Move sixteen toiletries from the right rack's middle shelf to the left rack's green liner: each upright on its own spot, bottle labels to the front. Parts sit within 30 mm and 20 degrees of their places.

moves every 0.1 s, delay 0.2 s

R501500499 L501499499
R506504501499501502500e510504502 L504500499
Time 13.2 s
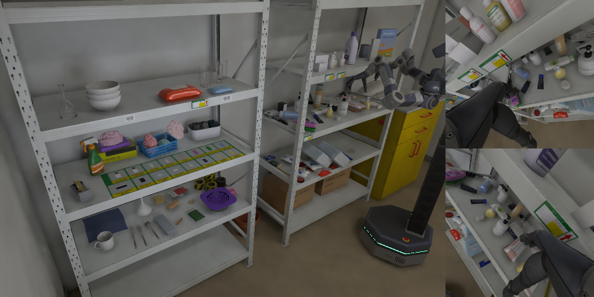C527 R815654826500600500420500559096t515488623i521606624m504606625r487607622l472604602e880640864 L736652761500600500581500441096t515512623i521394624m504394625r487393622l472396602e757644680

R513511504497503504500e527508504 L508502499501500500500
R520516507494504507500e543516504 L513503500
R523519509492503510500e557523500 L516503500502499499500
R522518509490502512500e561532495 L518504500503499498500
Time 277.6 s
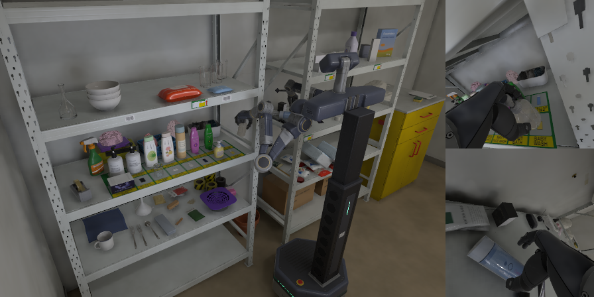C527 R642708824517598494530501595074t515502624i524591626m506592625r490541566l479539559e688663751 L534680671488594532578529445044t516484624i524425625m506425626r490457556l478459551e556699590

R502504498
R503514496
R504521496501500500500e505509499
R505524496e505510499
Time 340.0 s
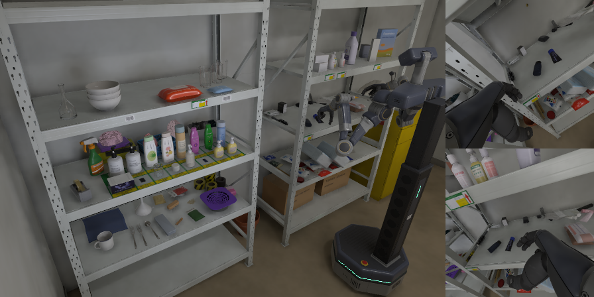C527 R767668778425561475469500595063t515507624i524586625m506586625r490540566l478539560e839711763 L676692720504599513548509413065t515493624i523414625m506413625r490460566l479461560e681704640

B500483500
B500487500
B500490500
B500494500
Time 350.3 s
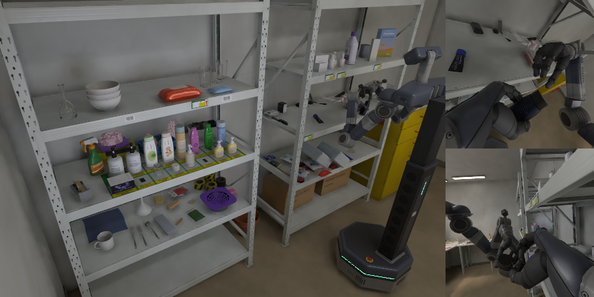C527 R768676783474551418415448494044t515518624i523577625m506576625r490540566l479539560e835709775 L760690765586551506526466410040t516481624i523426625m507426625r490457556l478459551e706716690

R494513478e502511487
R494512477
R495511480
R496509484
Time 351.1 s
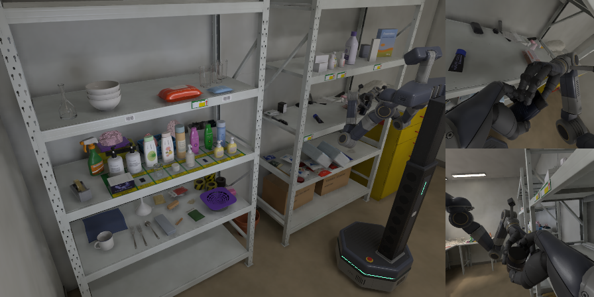C527 R764684770474551418415448494044t515518624i523577625m506576625r490540566l479539560e836717765 L760690765586551506526466410040t516481624i523426625m507426625r490457556l478459551e706716690

hold
Rt500504500i500497500m500496500
Ri500496500m500495500
Rt500504500i500496500m500495500
Rt500504500i500496500m500495500
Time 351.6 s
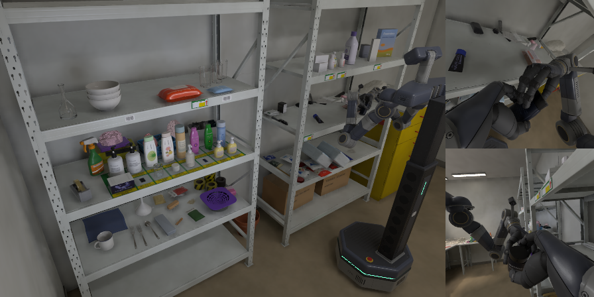C527 R764685769474551418415448494040t515519624i523575625m506574625r490540566l479539560e836717764 L760690765586551506526466410040t516481624i523426625m507426625r490457556l478459551e706716690

Ri500496500m500495500
Rt500503500i500496500m500495500
Rt500503500i500496500m500499500
Rt500503500i500496500
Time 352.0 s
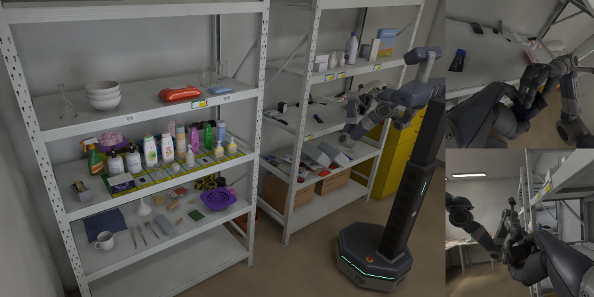C527 R764685769474551418415448494030t515524624i523570625m506569626r490540566l479539560e836717764 L760690765586551506526466410040t516481624i523426625m507426625r490457556l478459551e706716690

Rt500503500i500496500
Rt500503500i500501500
Ri500499500m500497499
Rt501512497i499494498m500492497r500500497l500500498
Rt502521493i499488496m500488495
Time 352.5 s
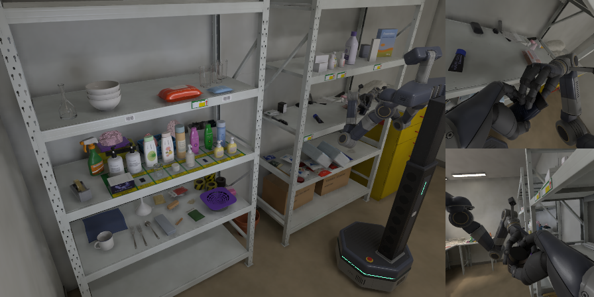C527 R763685769474551418415448494026t515526624i524567625m506569626r490540566l479539560e836717764 L760690765586551506526466410040t516481624i523426625m507426625r490457556l478459551e706716690

Rt502523492i499488496m499488495r500500497l500500497
Rt502523492i499488497m499487496r500500497
Rr500500497l501501498 Lt503462487i499521495m498520494
Rr500500497l501501498
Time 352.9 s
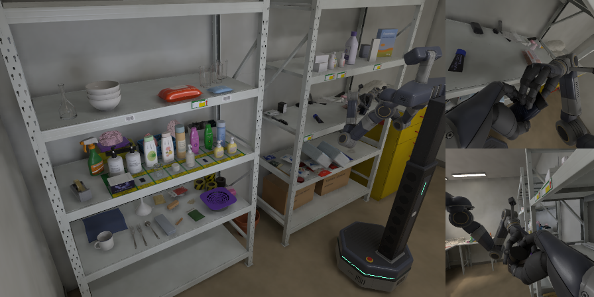C527 R763685769474551418415448494023t516528624i524566625m507567625r490540564l479539558e836717764 L760690765586551506526466410040t516481624i523426625m507426625r490457556l478459551e706716690

Rr500500497l501501498
Rl500500498
Rr500501497l500500498 Lt502470491i498516496m500515495
Lt500490498i499505499m500505499
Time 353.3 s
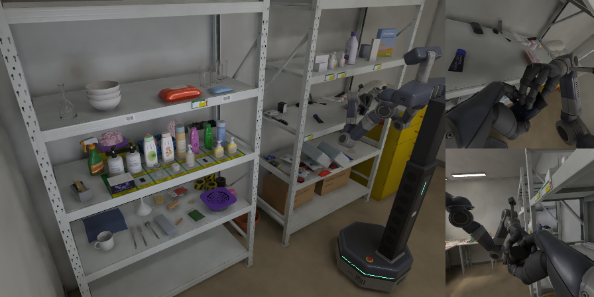C527 R763685769474551418415448494022t516529624i524566625m506567625r490540560l479540555e836717764 L760690765586551506526466410040t516481624i525426625m506426625r490457556l478459551e706716690

Rl500501498 Lt500501500i500499500m500499500
Lt500502500i500498500m500498500
Ri498488496r499501499 Lt500502500i500497500m500497500
Lt500503500i500496500m500496500
Lt500512500i500489500m500489500r500501502l500500503
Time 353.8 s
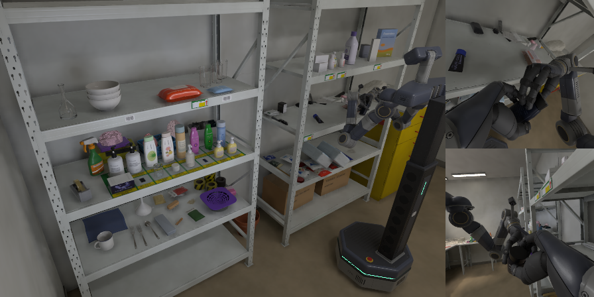C527 R764685769474551418415448494022t516529624i524566625m506567625r490541557l479541552e836717764 L760690765586551506526466410045t516484624i525424625m506424626r490457556l478459551e706716690

R501499499500499500500t501523492m500488495r500502499 Lr500502506l500501503
Lt500508500i499493500r500501504l501502506
Lt500502500r500501503l500501504
Lr500500502l500500503
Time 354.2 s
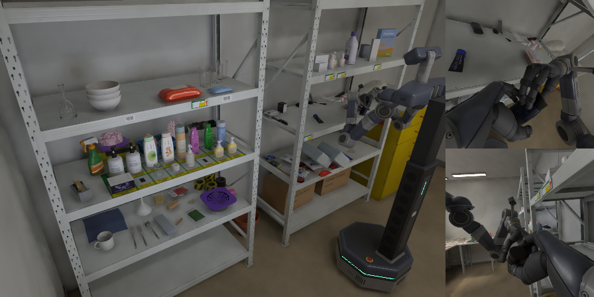C527 R764685769475551418415448494022t516528624i523565625m506566625r490542556l478541551e835717764 L760690765586551506526466410064t516493624i525414626m506414626r490459559l478459553e706716690

L495497498l500500502
L488493497r500500502
L482489497r500500502
L477488496500499501500r500500502l501500501
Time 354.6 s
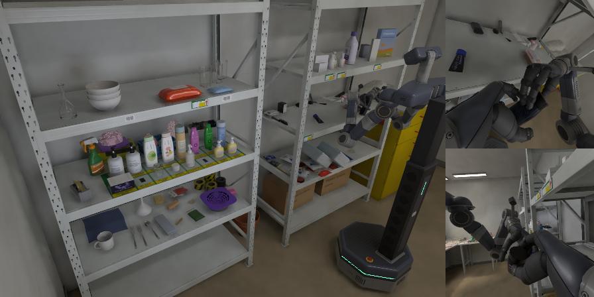C527 R764685769475551418415448493022t515528624i523565625m506566625r490543556l478541551e835717765 L759689765586551506526466410068t515495624i524412626m506412626r490459562l478460557e706715690

L472489493501495502500r500500502
R501500499500501499500 L468491490502491504500e490496488
R506501501500504498500 L462495486502487506500l500501501
R512502504501507496500 L457500482501485507500
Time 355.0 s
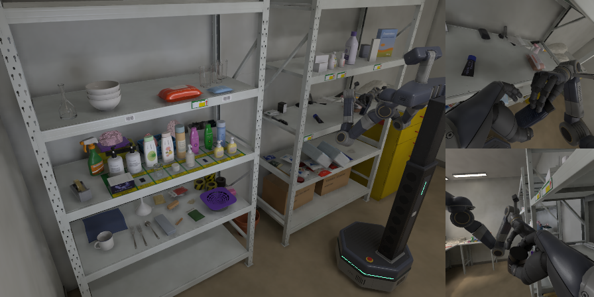C527 R764685769475551418415448494022t515528624i523565625m506566625r490543556l478541551e835717765 L748685764585552509530467410068t516495624i524412626m506412626r490459565l479460559e702713689

R513503505502510493500 L454504479501485508500
R513503504502511492500 L453505479502485508500
R516506505501513493500 L454506480502485508500
R520508507500514494500 L454507480501485508500e507507477
